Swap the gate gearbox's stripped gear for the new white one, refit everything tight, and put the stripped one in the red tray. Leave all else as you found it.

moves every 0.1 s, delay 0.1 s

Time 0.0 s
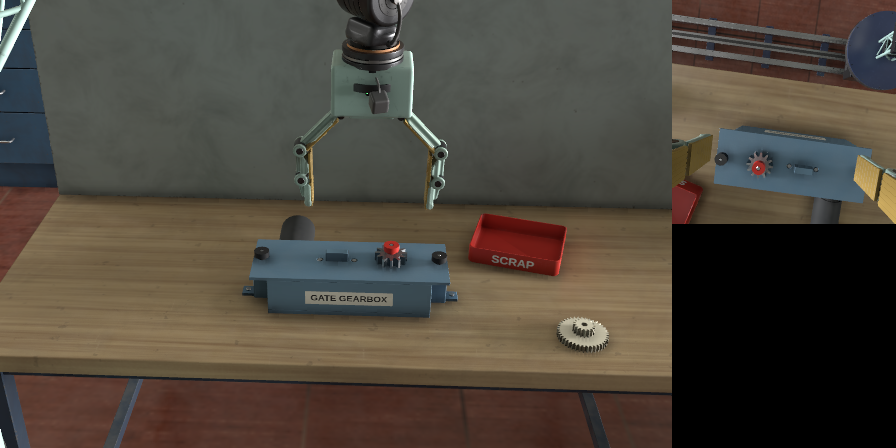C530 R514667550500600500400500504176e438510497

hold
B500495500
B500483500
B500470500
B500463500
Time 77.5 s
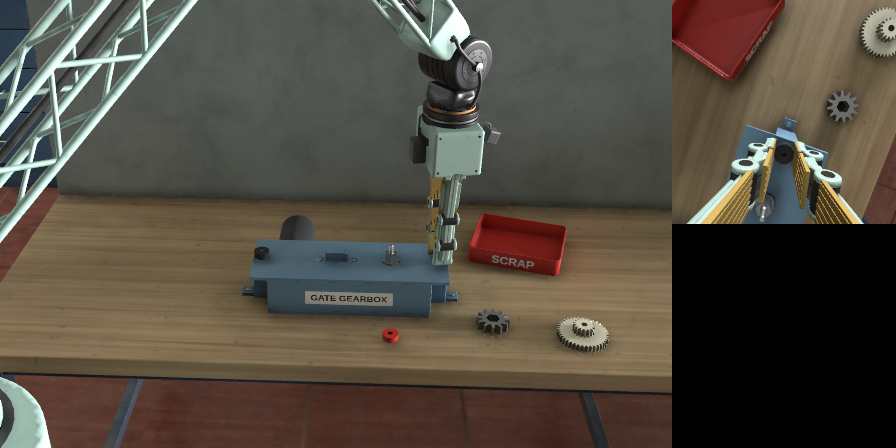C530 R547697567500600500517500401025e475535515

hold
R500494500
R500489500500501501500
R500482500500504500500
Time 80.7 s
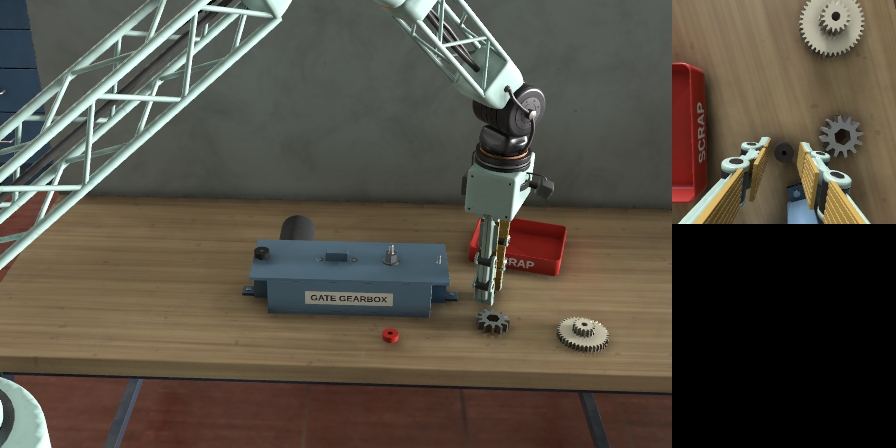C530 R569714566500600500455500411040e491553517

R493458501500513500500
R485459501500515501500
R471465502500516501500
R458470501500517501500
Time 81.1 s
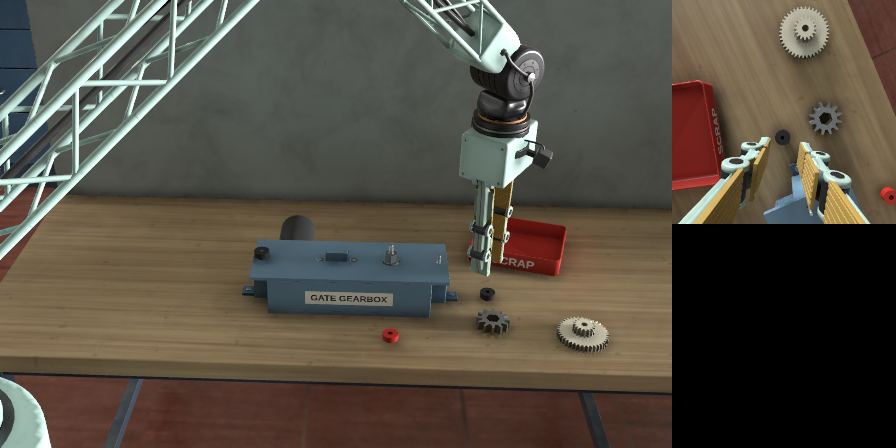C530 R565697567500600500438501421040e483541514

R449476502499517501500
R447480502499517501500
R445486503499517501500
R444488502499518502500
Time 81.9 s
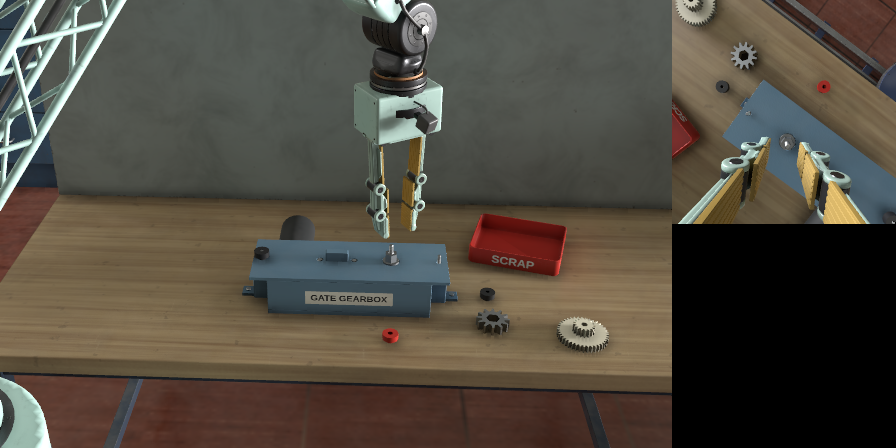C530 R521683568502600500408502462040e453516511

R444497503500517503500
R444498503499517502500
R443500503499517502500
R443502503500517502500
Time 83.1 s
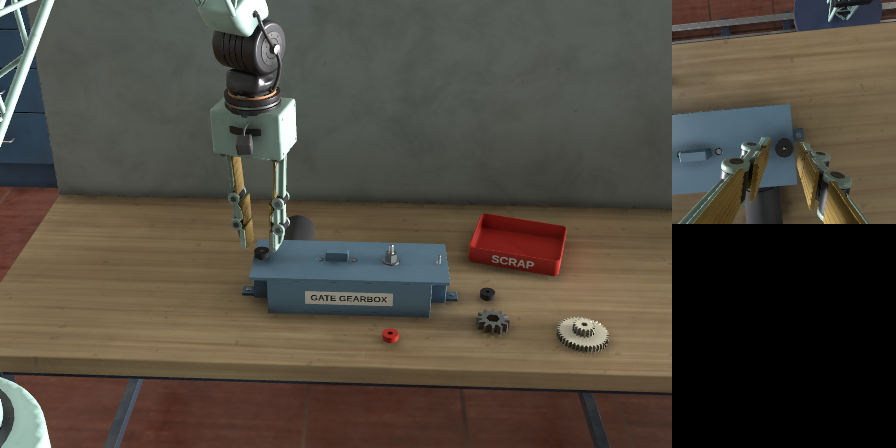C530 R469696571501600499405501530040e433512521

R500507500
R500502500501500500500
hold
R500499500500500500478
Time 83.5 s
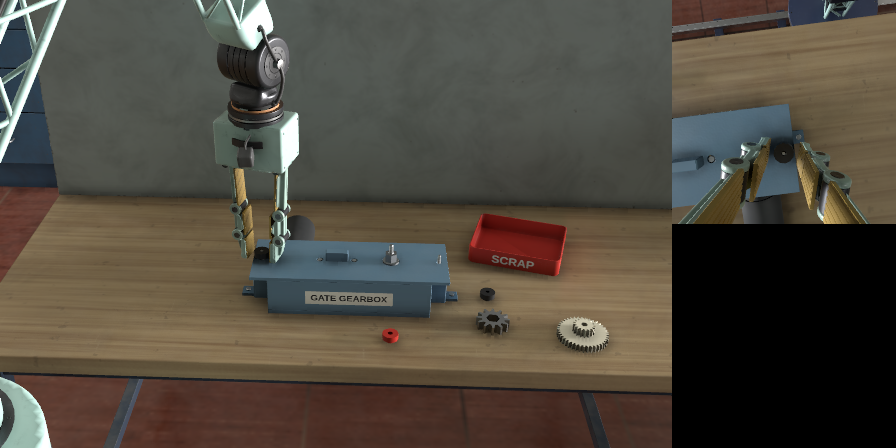C530 R469699571500600500405500531040e434512522

hold
hold
hold
hold
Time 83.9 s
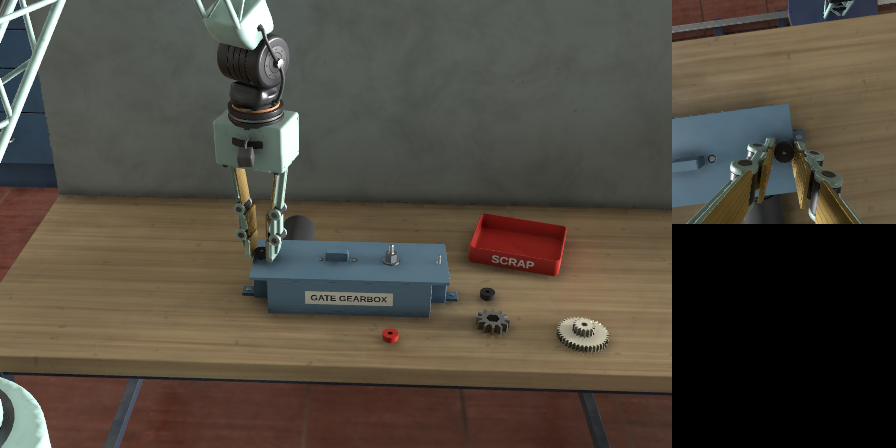C530 R469699571500600500405500531025e434513522

hold
hold
R499500500500500500490
hold
hold
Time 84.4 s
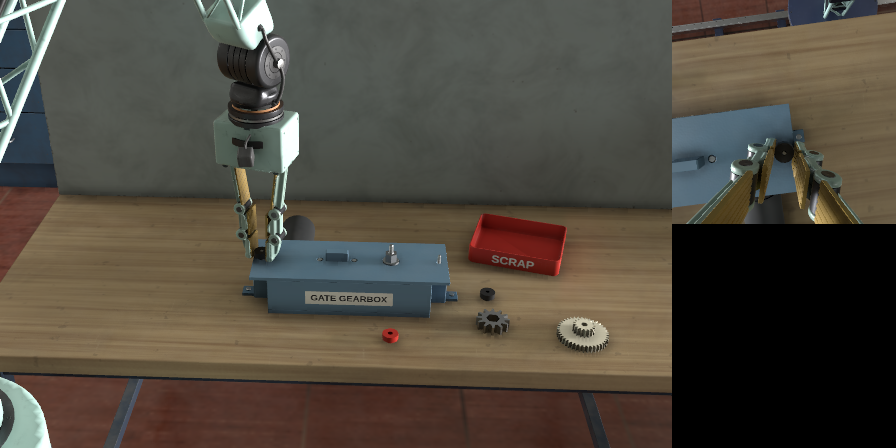C530 R469699571500600500405500531025e434513522

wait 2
R499500500500490500500
R499500500500479500500
R499500500500468500500
R500500500500461500500
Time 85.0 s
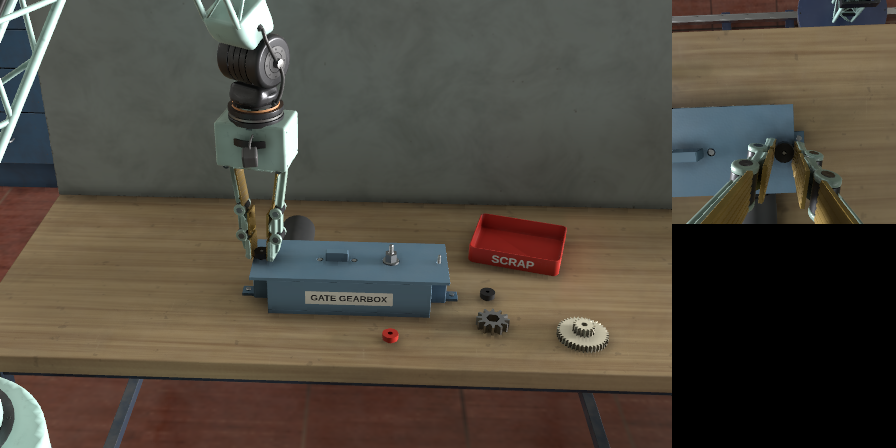C530 R469699571500600500401500512025e434513522

R500500500500458500500
R500500500500458500500
R500500500500458500500
R500500500500458500500
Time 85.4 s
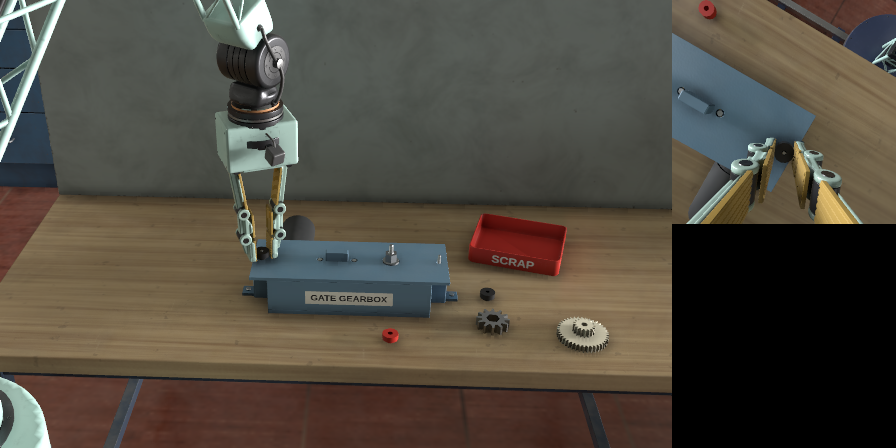C530 R469699571500600500412500453025e434513522

R500500500500458500500
R500500500500457500500
R501500500500457500500
R501500500500458500500
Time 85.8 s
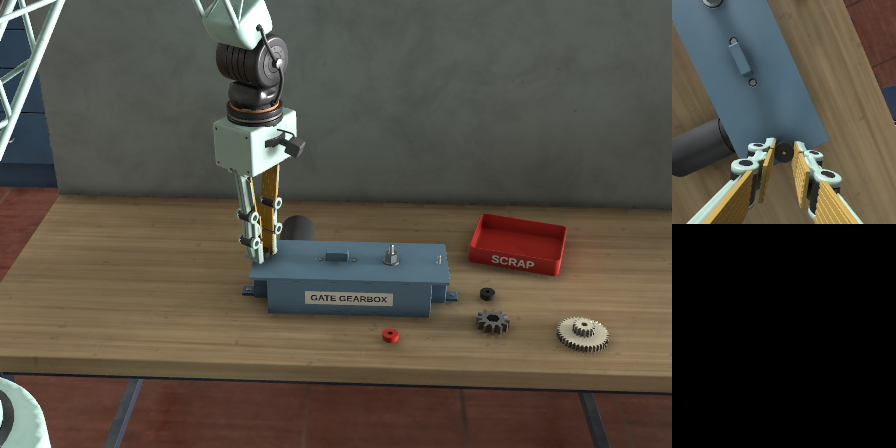C530 R469699571500600500456500410025e434512522

R501500501500458500500
R501500501500458500500
R501500501500458500500
R501500501501458500500
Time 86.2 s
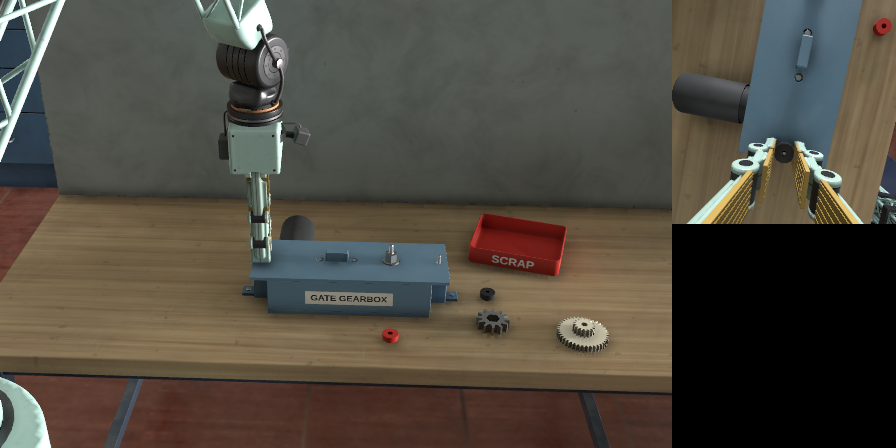C530 R469699570500600499524499403024e434513522

R501500501501461500500
R501500501500467500500
R500500501500477500510
R500500501500489500509
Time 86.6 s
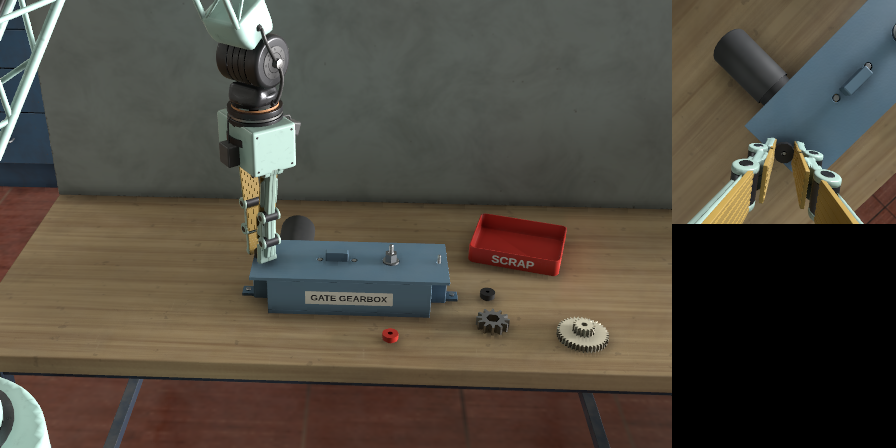C530 R469699570500600499564500423024e434512522

R500500501501497500500
hold
R500500500500500500500
hold
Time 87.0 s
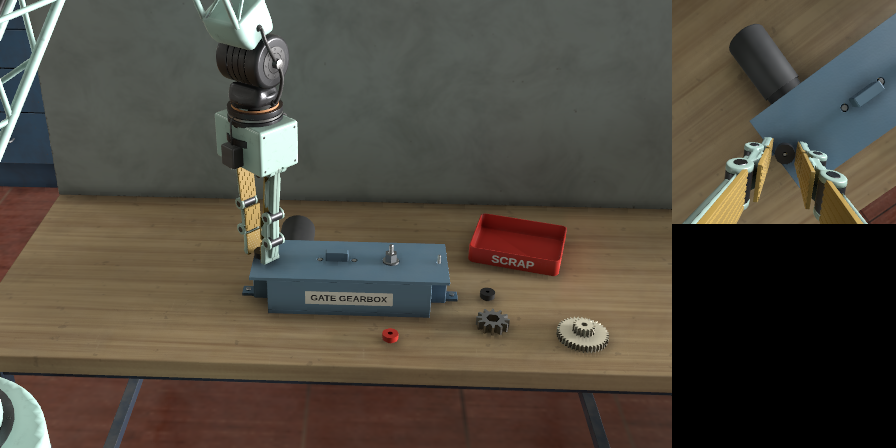C530 R469698571500600500569500427033e434512522

hold
hold
R500500500500510500500
R500500500500521500500
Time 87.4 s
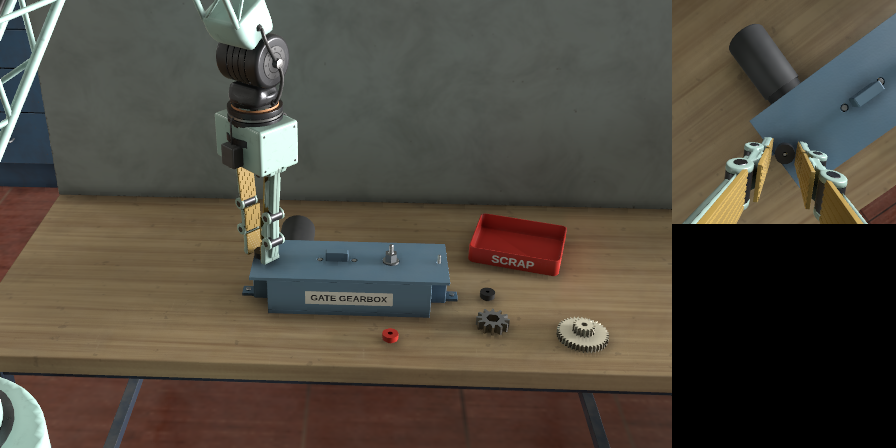C530 R469699571500600500565500424033e434512522

R500500500500531500500
R500500500500538500500
R500500500500541500500
R500500500500542500500
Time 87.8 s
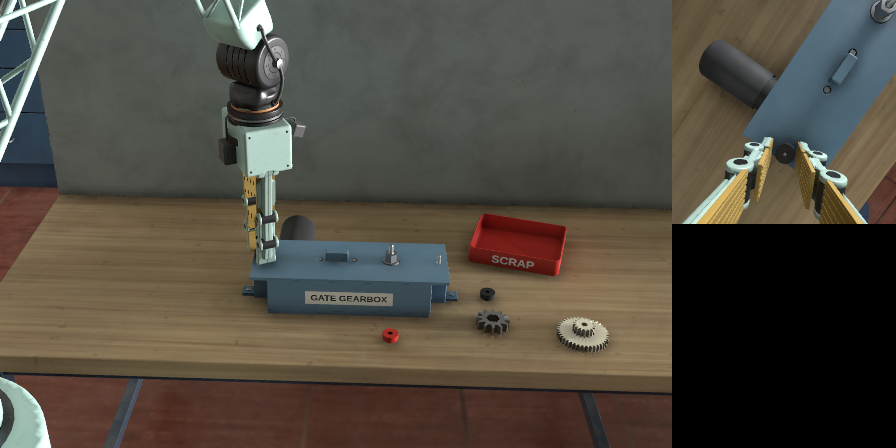C530 R469699571500600500526500403033e434512522

R500500500500542500500
R500500500500541500500
R500500500500541500500
R500500500500541500500
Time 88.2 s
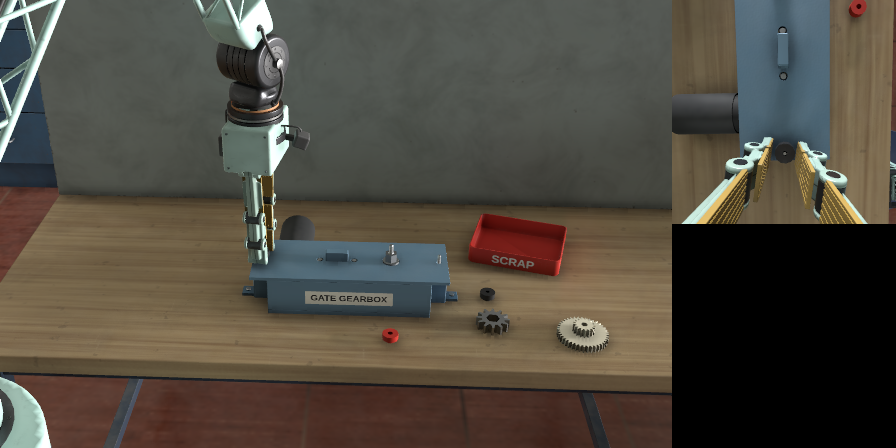C530 R469699571500600500459500409033e434512522

R500500500500542500500
R500500500500542500500
R500500500500541500500
R500500500500541500500
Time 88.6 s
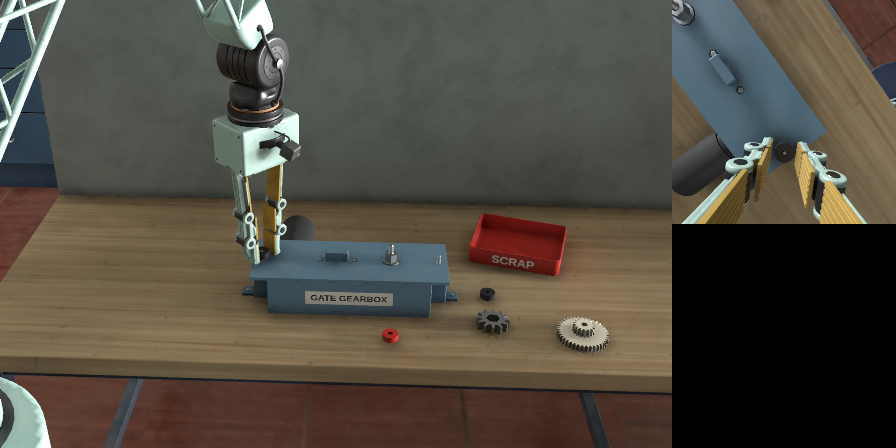C530 R469699571500600500418500443033e434512522

R500500500500542500500
R500500500500541500500
R500500500500541500500
R500500500500541500500
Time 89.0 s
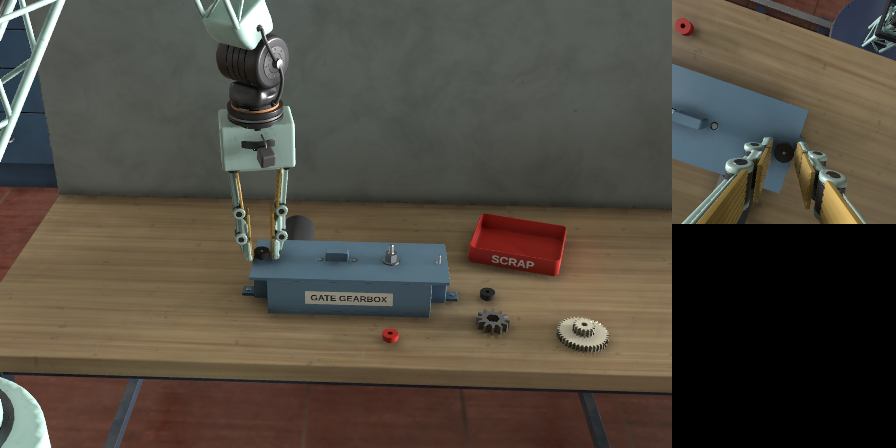C530 R469699571500600500400500500033e434512522

R500500500500542500500
R500500500500542500500
R500500500500541500500
R500500500500541500500
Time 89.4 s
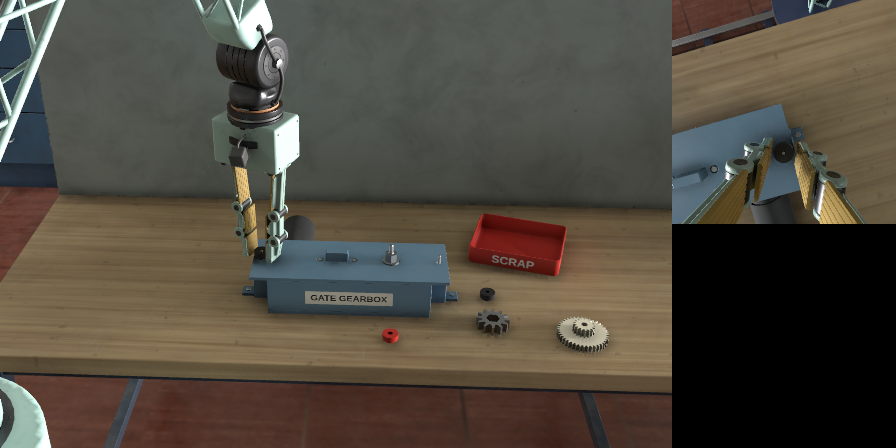C530 R469699571500600500418500558033e434512522

R500500500500541500500
R500500500500541500500
R500500500500542500500
R500500500500542500500
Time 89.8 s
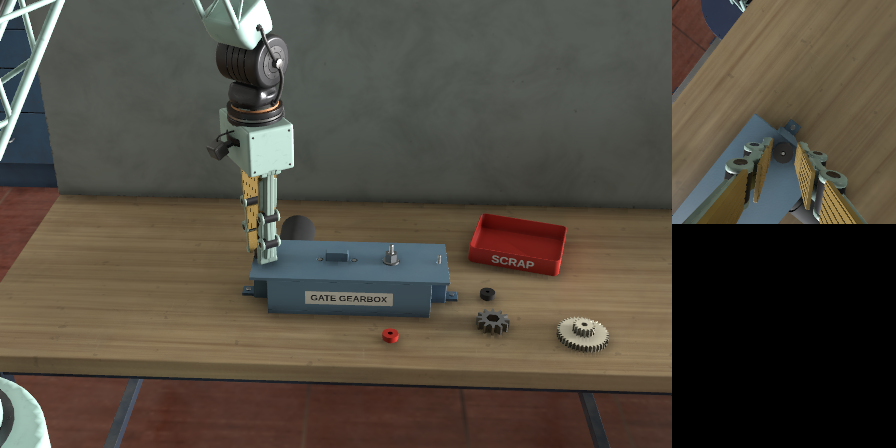C530 R469698571500600500473500596033e434512522

R500500500500541500500
R500500500500541500500
R500500500501541500500
R500500500501542500500
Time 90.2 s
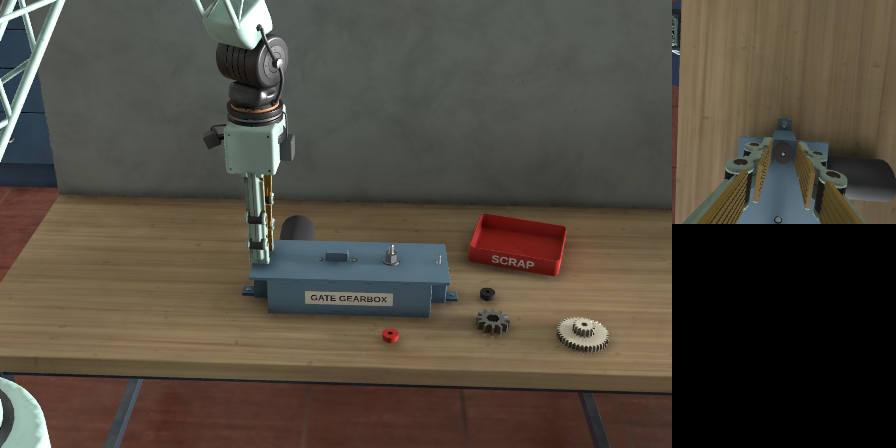C530 R469699571500600500526500597033e434512522

R500500500500542500500
R500500500500542500500
R500500500500541500500
R500500499500541500500
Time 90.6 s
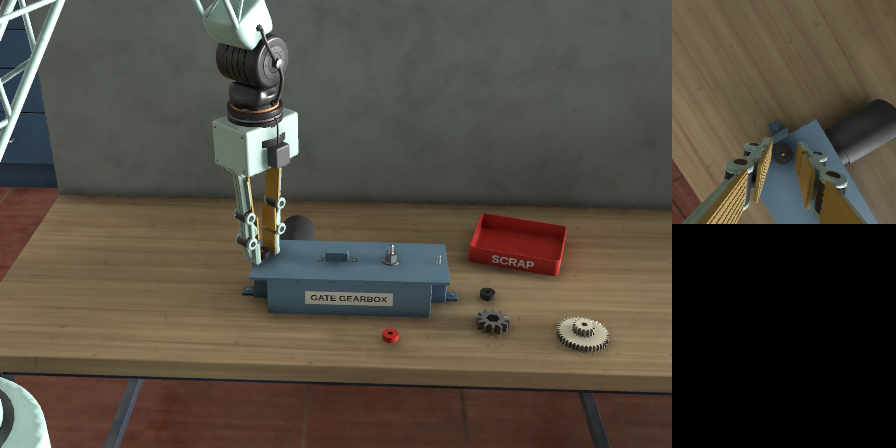C530 R469699571500600500577500564033e434512522

R500500500500541500500
R500500500500541500500
R500500500500541500500
R500500500500539500500
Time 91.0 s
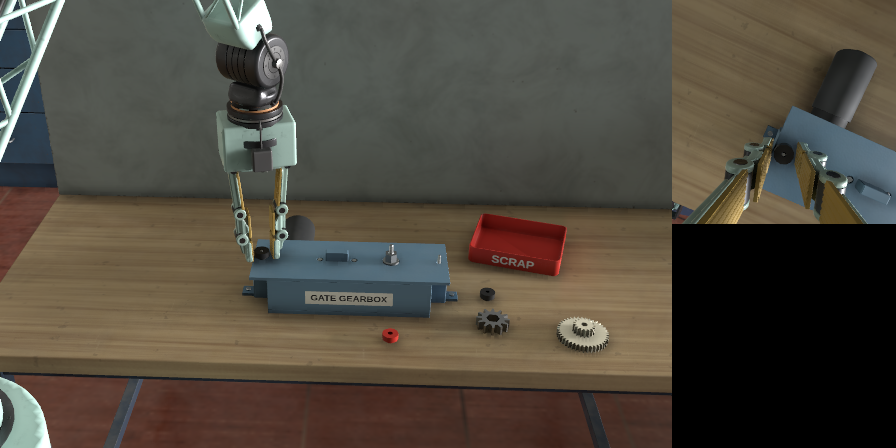C530 R469698571500600500600500509033e434512522

R500500500500533500500
R500500500500523500500
R500500500500511500500
R500500500
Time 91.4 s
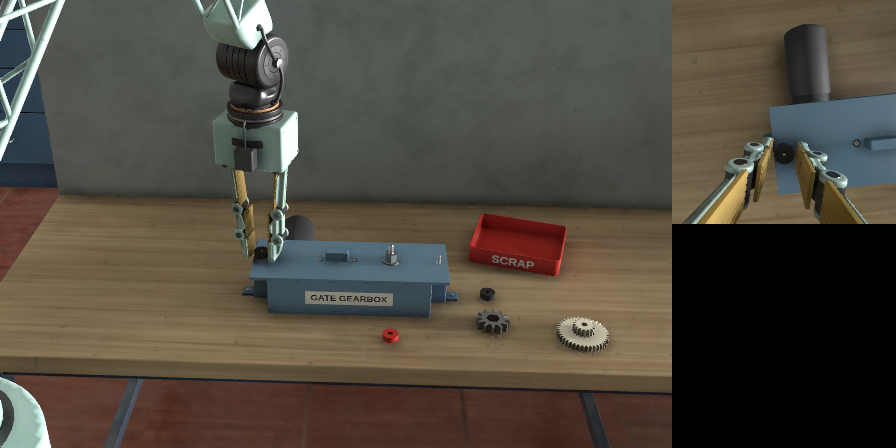C530 R469699571500600500594500466033e434512522

hold
R500500500500500500485
R500500500
hold
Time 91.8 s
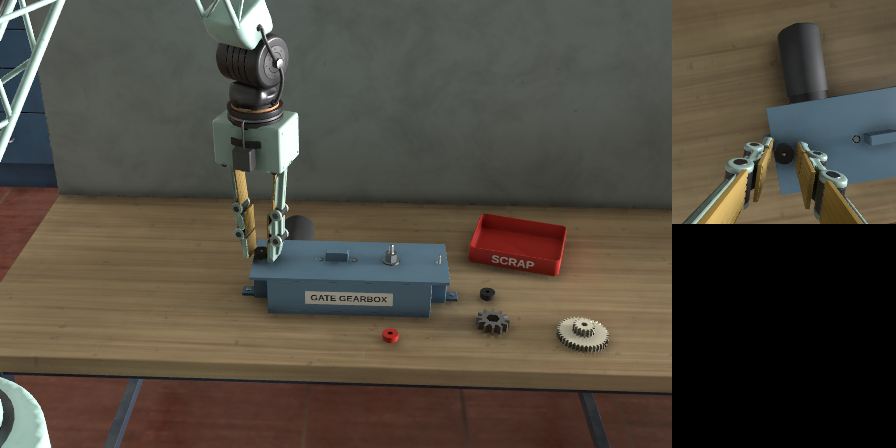C530 R469698571500600500594500466027e434512522

hold
hold
hold
R500500500500496500500
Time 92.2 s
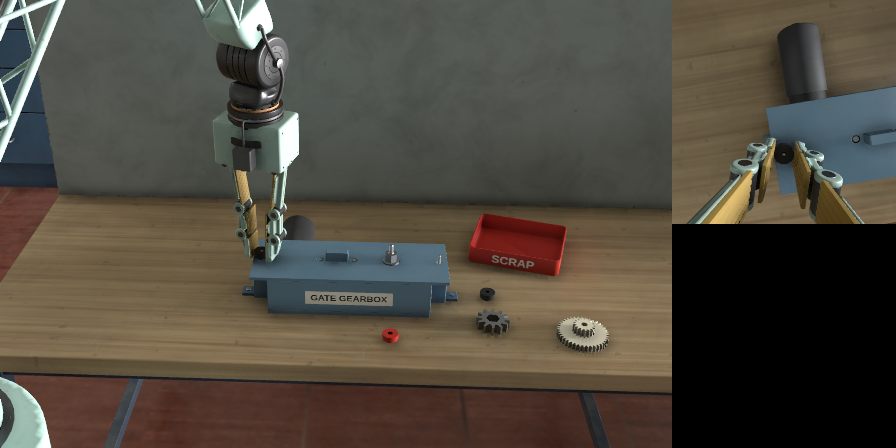C530 R469698571500600500594500466026e434512522

R500500500500487500490
R500500500500476500500
R500500500500467500500
R500500500500461500500
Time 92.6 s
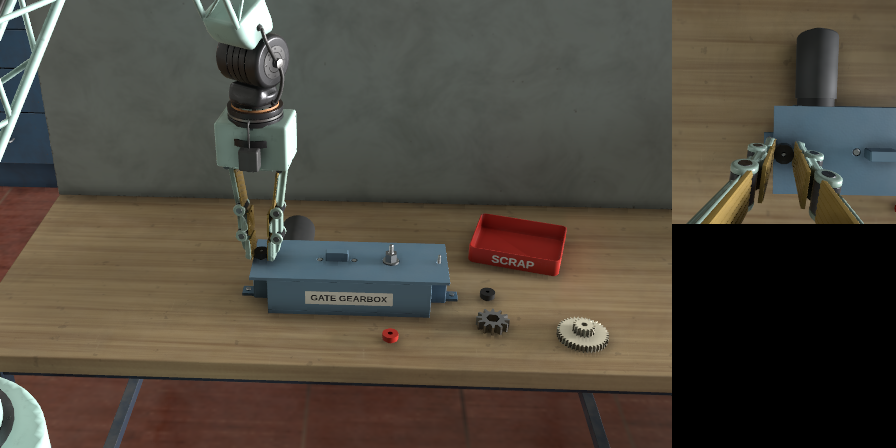C530 R469698571500600500600500497025e434512522

R500500500500459500500
R500500500500459500500
R500500500500459500500
R500500501500458500500
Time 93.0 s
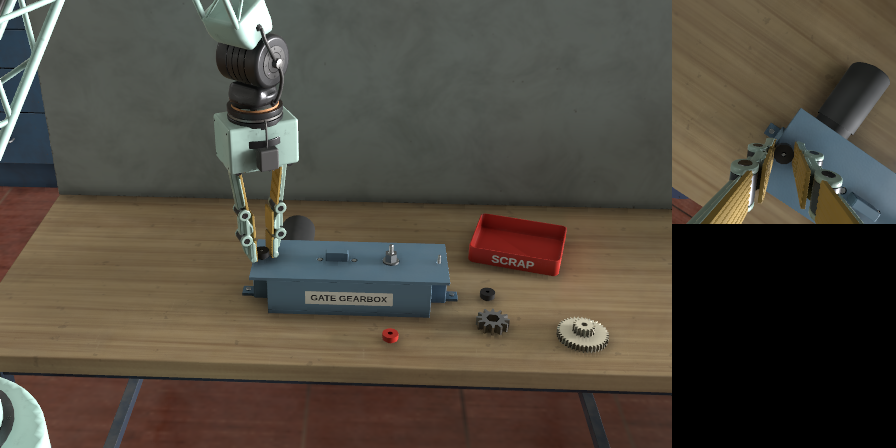C530 R469698571500600500584500554025e434512522

R500500501500458500500
R500500501500459500500
R500500501500459500500
R500500501500458500500
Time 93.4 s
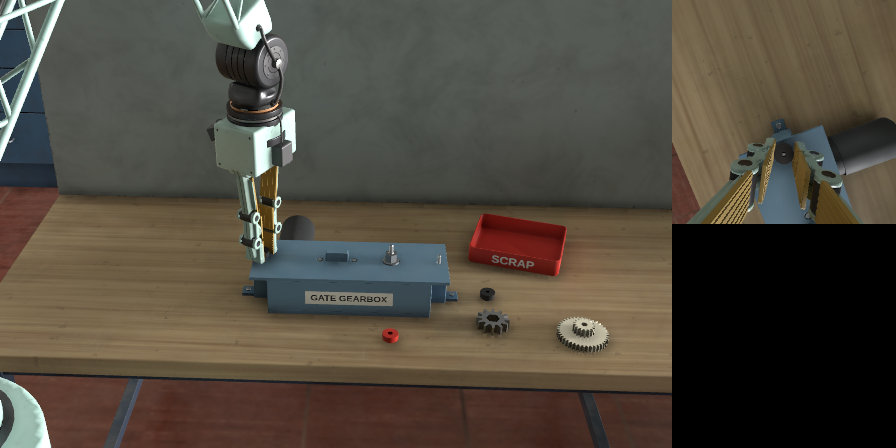C530 R469698571500600500538500593025e434512522

R501500501500458500500
R501500501500459500500
R501500501500459500500
R500500501500458500500
